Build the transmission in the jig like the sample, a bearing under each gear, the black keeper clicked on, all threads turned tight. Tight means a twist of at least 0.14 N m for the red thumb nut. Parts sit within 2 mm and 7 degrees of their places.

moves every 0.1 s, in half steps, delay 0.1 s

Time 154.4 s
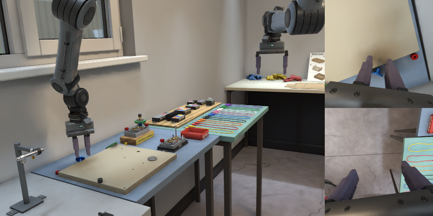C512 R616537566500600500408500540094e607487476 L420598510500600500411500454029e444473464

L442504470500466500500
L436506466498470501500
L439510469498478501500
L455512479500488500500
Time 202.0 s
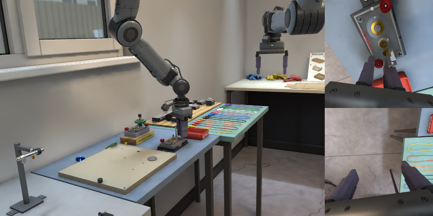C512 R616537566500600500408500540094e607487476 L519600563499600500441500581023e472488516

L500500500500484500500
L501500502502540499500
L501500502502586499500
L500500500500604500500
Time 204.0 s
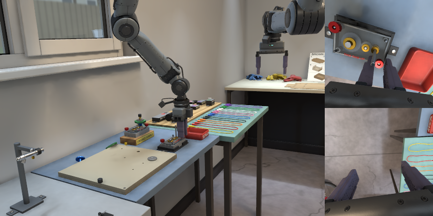C512 R616537566500600500408500540094e607487476 L519600563500600500527500596024e470483528

L501500502500412500500
L500500500500410500500
L499500498500416500476
L500500500500448500500
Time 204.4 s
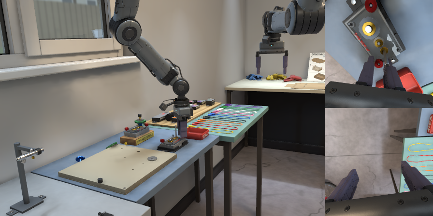C512 R616537566500600500408500540094e607487476 L519600563500600500460500591024e471486520

hold
L501500502503520501500
L500500500503548501500
L500500500500558500500
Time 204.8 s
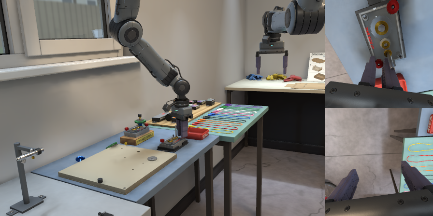C512 R616537566500600500408500540094e607487476 L519600563499600501456499590018e471486521

L500500500500556500500
L500500500500536500500
hold
hold
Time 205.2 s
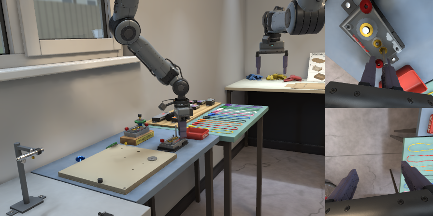C512 R616537566500600500408500540094e607487476 L519600564500600501487499599017e470484524

L502500499500534500500
L502500499500564500500
L500500500500546500500
hold
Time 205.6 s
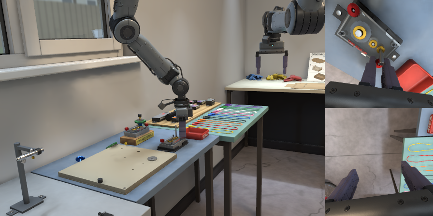C512 R616537566500600500408500540094e607487476 L520600564500600501515499599017e470483528

L497500499500504500500
hold
L499500498500502500510
L500500500500502500507
hold
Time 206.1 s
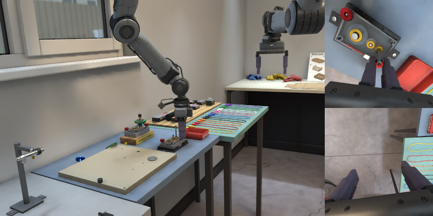C512 R616537566500600500408500540094e607487476 L520600564500600501518499598017e470483528

hold
L500496500
L500480500
L498460501500498500500
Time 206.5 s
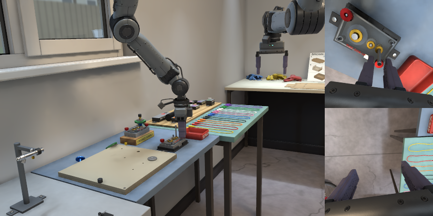C512 R616537566500600500408500540094e607487476 L520599563500600501519499598024e468482528

L498440501500492500500
L495428498501484502517
L480436494503474501500
L464452490503468501500
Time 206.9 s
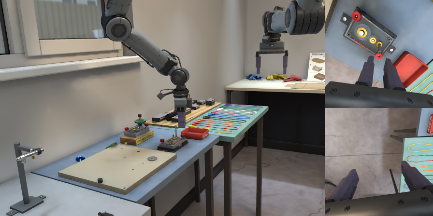C512 R616537566500600500408500540094e607487476 L519586563500600502510498600024e458480525

L453472484503466501500
L446486483504464498500e451484475
L441498481503464501500
L441506481503464501500
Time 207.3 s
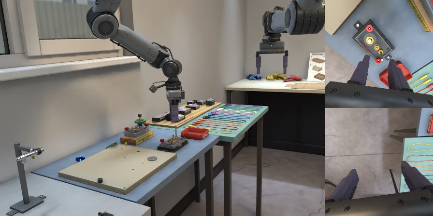C512 R616537566500600500408500540094e607487476 L507580560499600504483496598041e448477519

L442510481503466501500
L441510481503466501500
L441510481504464503500
L442510479504464503500
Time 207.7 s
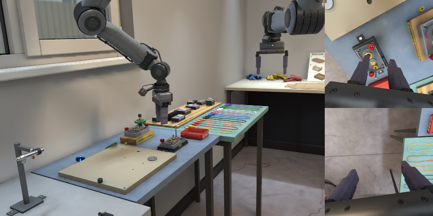C512 R616537566500600500408500540094e607487476 L494582556496600505457494590041e440474512

L442510481503464501500
L441510481504466503500
L441510481504466503500
L442510479504464503500
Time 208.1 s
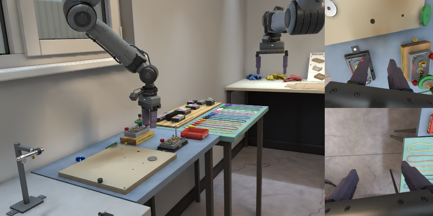C512 R616537566500600500408500540094e607487476 L481584551493600506434491575041e434470505

L440510480502464504500
L442510479502466504500
L442508481502466504500
L442510481502464504500
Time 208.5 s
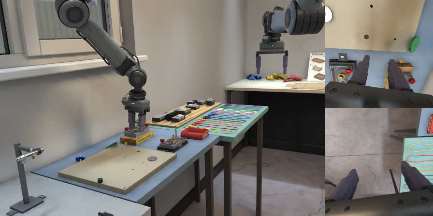C512 R616537566500600500408500540094e607487476 L468586546489599505417488554041e431468499

L441510481502464504500
L442510479501466502500
L442510479501466502500
L442510479502466504500
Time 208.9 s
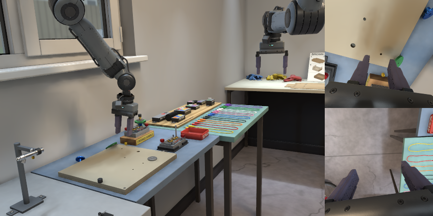C512 R616537566500600500408500540094e607487476 L455589542486599503405486529041e429466494

L444508480502466504500
L442510479500464504500
L440510480500464504500
L442510479499466503500
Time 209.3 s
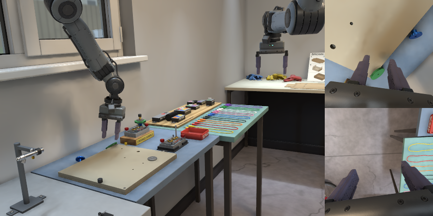C512 R616537566500600500408500540094e607487476 L442591537483598499402483502041e429466489

L442510479499466503500e500500491
L439510478500466504500e501500493
L435512475500468504500
L433516474499474503500
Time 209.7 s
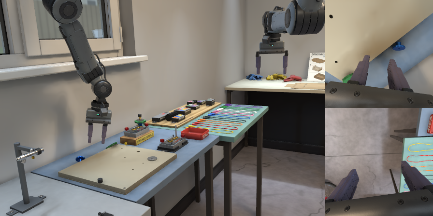C512 R616537566500600500408500540094e607487476 L428593532481598494405480476041e429466487

L445518482498484501500
L462516489
L482510495
L495502498501500502500
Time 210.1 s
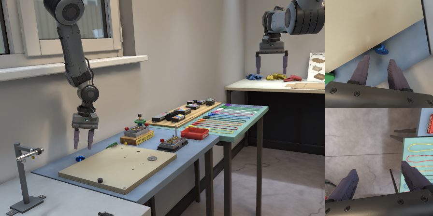C512 R616537566500600500408500540094e607487476 L418597528482598491408479467041e430467488

hold
hold
L499510498
L496522497
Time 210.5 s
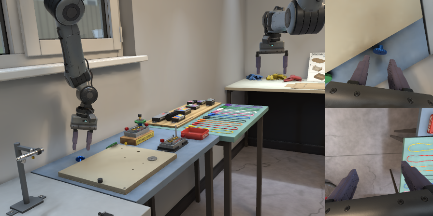C512 R616537566500600500408500540094e607487476 L417597528481598491408479466041e431468488

L496532497497500499500
L495534498
L496526500500500500500
L496516497
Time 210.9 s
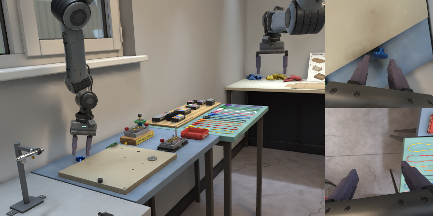C512 R616537566500600500408500540094e607487476 L416604527481598490408479467041e435472492

L496510497
L498508501
hold
hold
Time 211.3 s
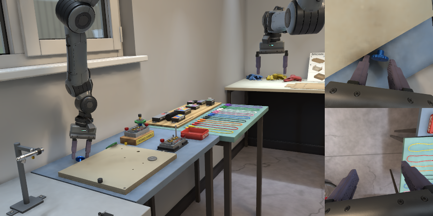C512 R616537566500600500408500540094e607487476 L416606527481598490408479467041e437474494

L499500498500500500460
hold
hold
hold
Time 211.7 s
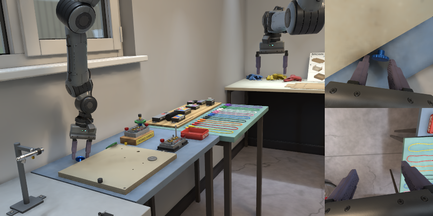C512 R616537566500600500408500540094e607487476 L416606527481598490408479467041e437474493

hold
hold
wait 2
L500482500
L500462500
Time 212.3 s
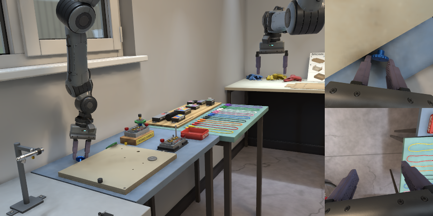C512 R616537566500600500408500540094e607487476 L416606527481598490408479467034e436473492

L499440503509502500500
L502426504518502500500
L513426500523502498500
L529432500526502499500
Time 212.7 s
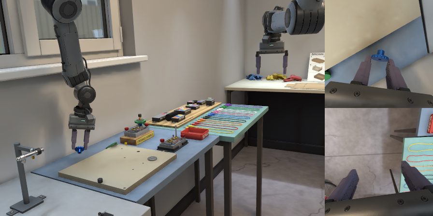C512 R616537566500600500408500540094e607487476 L416592527481598499408482466034e425460479

L550446494529502500500e478448438
L569462488530504499500
L577480486530504499500
L574498488529502500500
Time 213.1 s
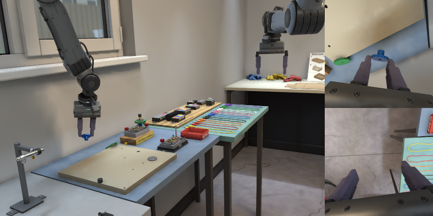C512 R616537566500600500408500540094e607487476 L429581526482596520407490465034e424452466

L558522491527502501500
L538544496526502499500
L518564500523502498500
L506572504520502500500
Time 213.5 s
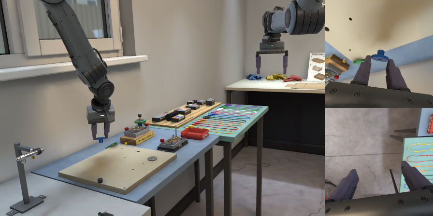C512 R616537566500600500408500540094e607487476 L439588524482590539406497465034e433462461

L504560503512502501500
L502540499
L497518499
L498506501500500500500
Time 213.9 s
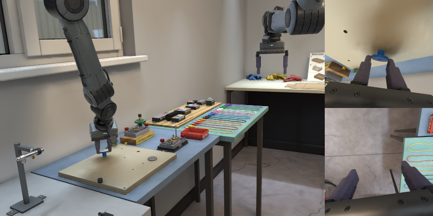C512 R616537566500600500408500540094e607487476 L440599525482587546406499466034e440469463

hold
hold
L501500497515500504500
L502498495528500509514
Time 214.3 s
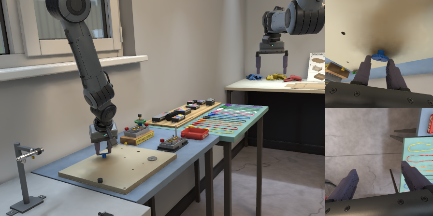C512 R616537566500600500408500540094e607487476 L440599525482586548406499466034e442471463

L505498491519500507500
L501500497
hold
hold
